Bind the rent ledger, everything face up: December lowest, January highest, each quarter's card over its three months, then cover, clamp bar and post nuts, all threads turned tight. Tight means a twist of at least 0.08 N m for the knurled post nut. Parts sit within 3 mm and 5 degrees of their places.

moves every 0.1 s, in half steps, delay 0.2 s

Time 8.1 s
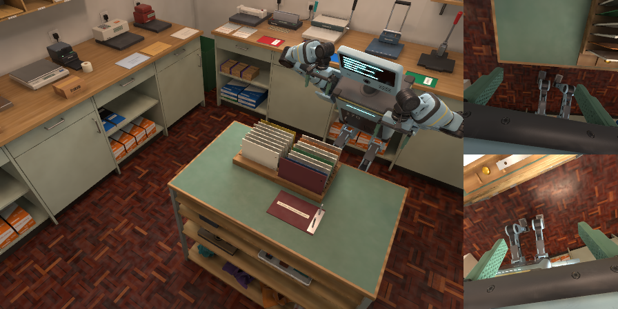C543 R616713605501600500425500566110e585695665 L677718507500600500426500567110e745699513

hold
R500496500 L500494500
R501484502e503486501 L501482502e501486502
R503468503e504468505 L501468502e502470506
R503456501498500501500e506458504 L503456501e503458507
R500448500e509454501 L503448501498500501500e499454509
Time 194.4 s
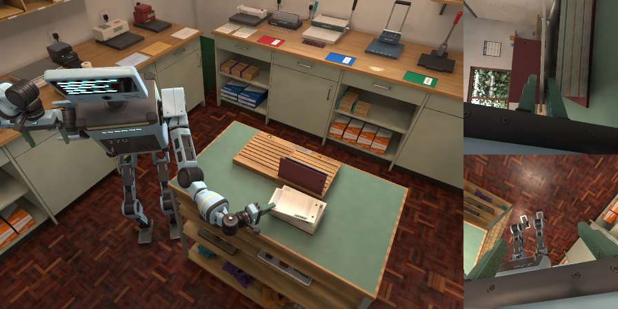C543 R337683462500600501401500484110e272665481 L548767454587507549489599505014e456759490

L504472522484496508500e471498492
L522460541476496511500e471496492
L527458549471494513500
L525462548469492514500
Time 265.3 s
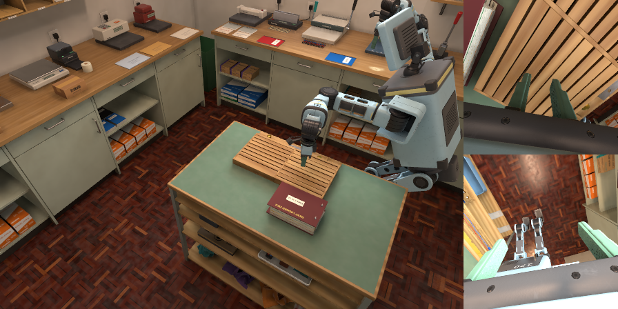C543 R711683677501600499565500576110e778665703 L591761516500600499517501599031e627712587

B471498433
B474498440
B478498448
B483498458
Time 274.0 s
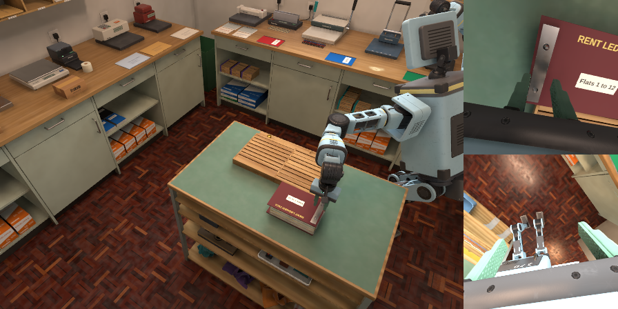C543 R770683668500600499589500545110e838665669 L599762454500600500415500552032e623711526

L525500606501492497500
L525500606501492497500
L527500605500492500500
L525502606500492500500
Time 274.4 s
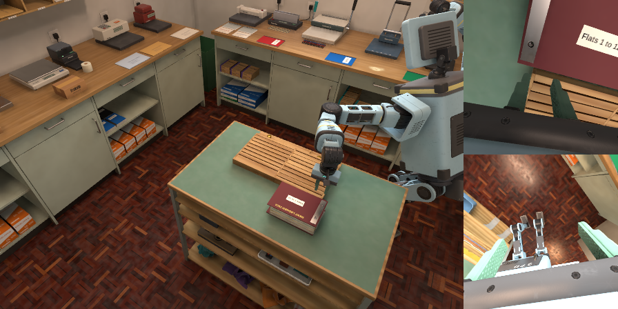C543 R770683668500600499589500545110e838665669 L604760475500600500412500548032e621711547

L525502606501492497500
L525500606501492497500
L525500606502492499500
L525500606502494499500
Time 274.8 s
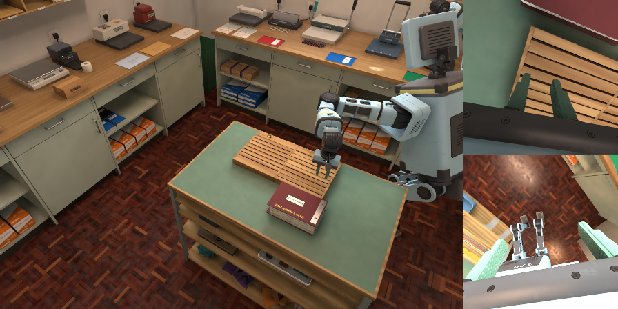C543 R770683668500600499589500545110e838665669 L610760498500600500409500542032e624712570

L525500606499494498500
L525502606499492498500
L525512604502492499500
L523524600502492499500
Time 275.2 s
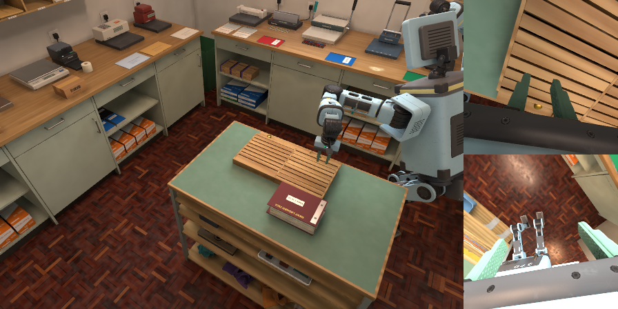C543 R770683668500600499589500545110e838665669 L616760521500600499407500538032e634713593

L523540594500494500500
L519552585500494500500
L513550563e559518544
L509540541502496499500
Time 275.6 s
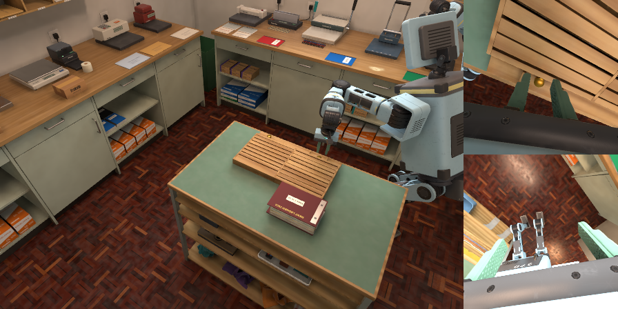C543 R770683668500600499589500545110e838665669 L621767542500600499405500533032e650717611

L505522519
L502508506500500500500
hold
hold
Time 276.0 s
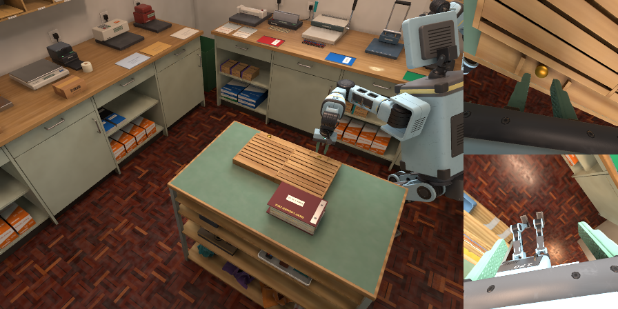C543 R770683668500600499589500545110e838665669 L623774550500600500405500530032e659721618

L498516501
L496532501
L498540501
L498538501
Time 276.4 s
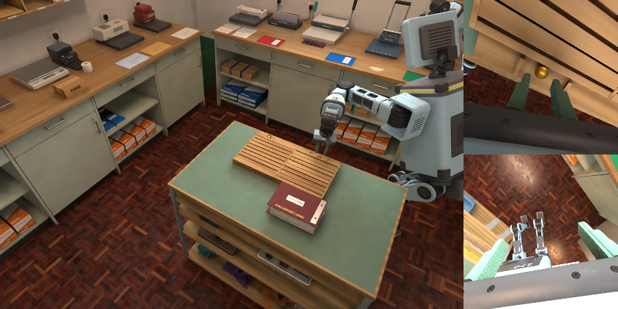C543 R770683668500600499589500545110e838665669 L623777550500600500405500530032e660721618

L500532500
L500524500
L500514500
hold
